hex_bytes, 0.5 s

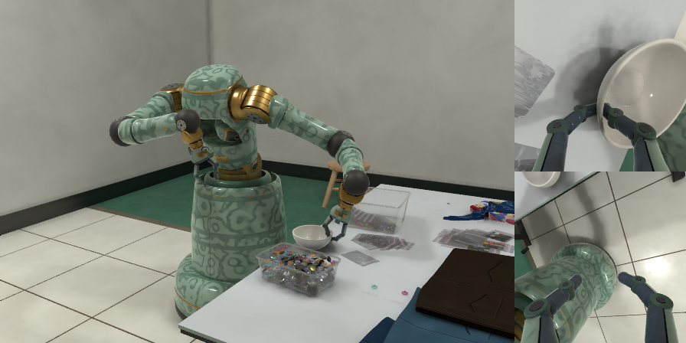R -134 343 1300, 30 95 7, -71 27 -65, 32, tips 0 -22 97, 0 21 97. L 191 493 1243, -34 93 14, -86 -37 35, 0, tips 0 4 95, 0 -4 94. Camera 526, 0 24 97, 100 1 0

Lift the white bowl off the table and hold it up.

8E37B886081688EB1EBE18008297F98007C57F98108BF6737F17F9802FFF800800800800800800
